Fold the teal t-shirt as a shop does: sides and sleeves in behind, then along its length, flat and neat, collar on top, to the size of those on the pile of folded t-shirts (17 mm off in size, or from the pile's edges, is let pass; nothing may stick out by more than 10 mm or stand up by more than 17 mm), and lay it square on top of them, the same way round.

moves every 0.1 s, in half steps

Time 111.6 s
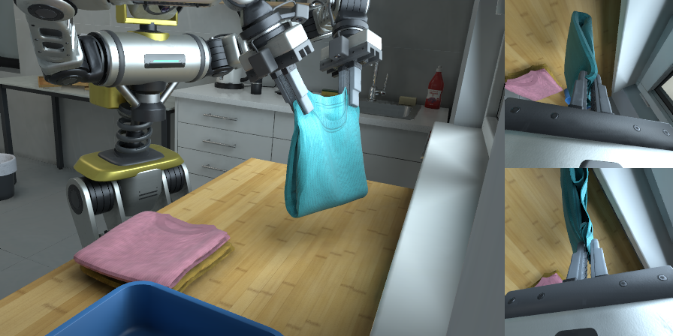C518 R519532425553585496560459431007e417489425 L543532445497585447560460431008e542494546

B500500419
B500500419
B500500420
B500500423
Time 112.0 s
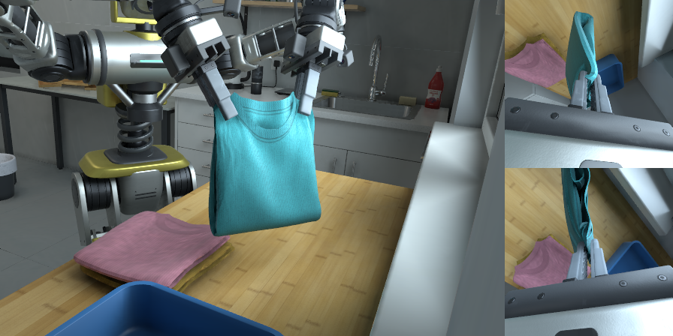C518 R488532406550585483541459419007e390489431 L516532420484585450541460418008e540494517

B500500426
R502498501 B500500429
B500500433
B500500438
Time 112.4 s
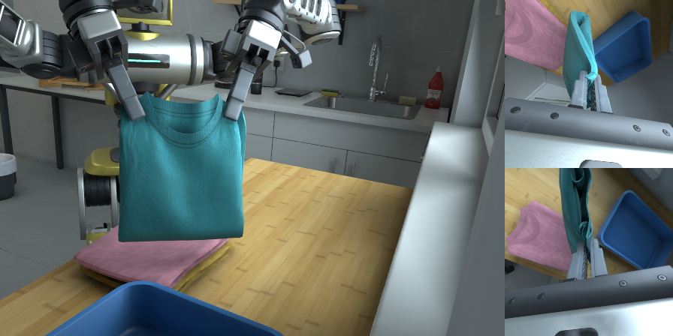C518 R457532396545585473523459411007e368489442 L488532403473585455522460411007e533494493

L502500501 B500500444
B500500450
B500500457
L502500501 B500500464
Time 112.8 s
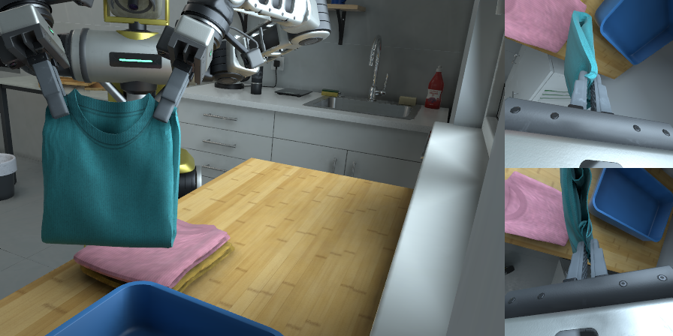C518 R435532393541585466508459409007e353489453 L466532395466585459508460409007e525494477

R503500500 B500500471
B500500479
B500500487
R503500500 L503500500 B500500494
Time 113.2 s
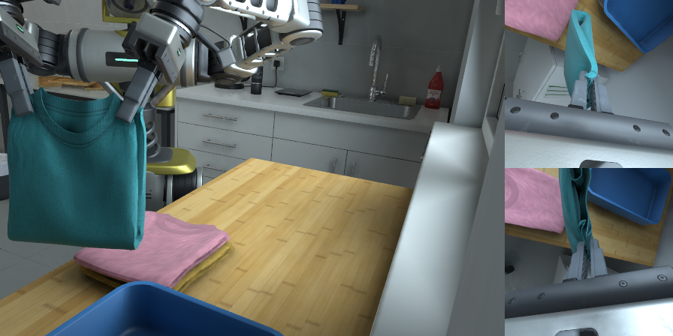C518 R425532393538585463502459409007e348489458 L456532393464585462502460409007e521494471

hold
hold
hold
hold
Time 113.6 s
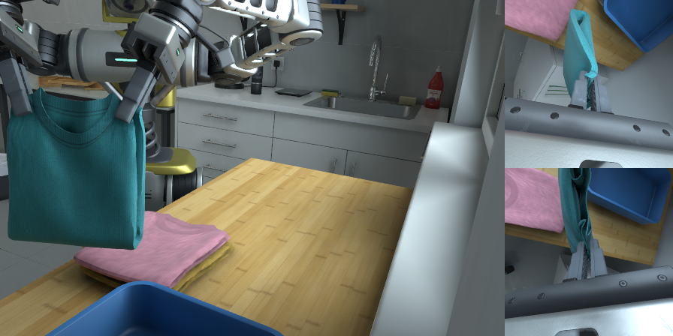C518 R425532392538585463502459409007e348489458 L457532393463585462501459409007e521494470

hold
hold
hold
hold
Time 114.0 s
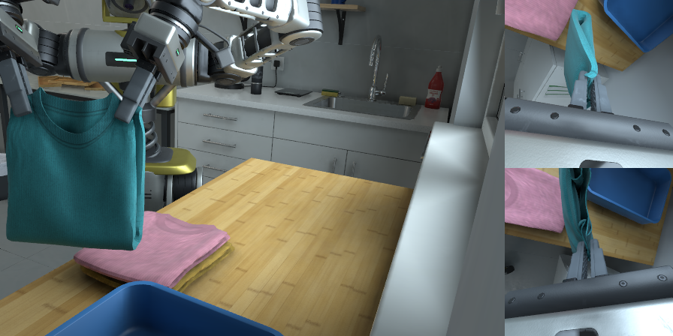C518 R425532392538585463502459409007e348489458 L456532393463585462501460409007e521494470

hold
hold
hold
hold
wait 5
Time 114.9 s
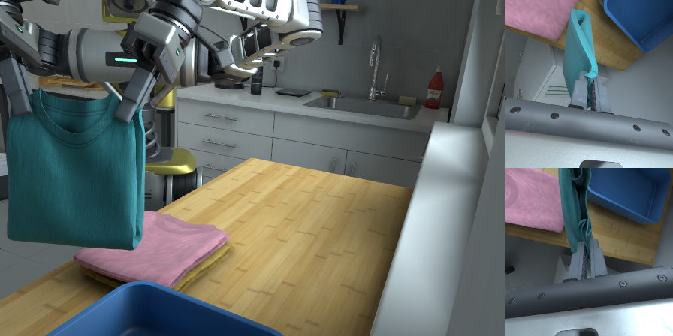C518 R425532392538585463502459409007e348489458 L456532393463585462501459409007e521494470

R509500502500506500500 L508500496500506500500
R519502505500512500500 L519502492500512500500
R529504508498516499500 L527506488500516500500
R532506508498520499500 L531508487498520499500
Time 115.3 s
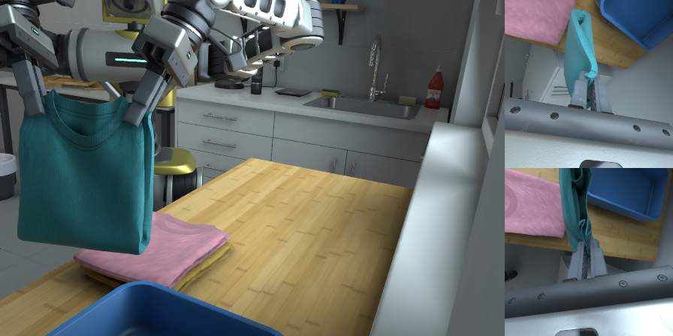C518 R430532394535584459493459409007e351487458 L461532391460585465493459409007e522497470

R534510509497522500500 L531508487497522500500
R532510511497522500500 L531510487497522500500
R530512514497522500500 L526512490496522502500
R527514514494522501500 L519516492494522501500
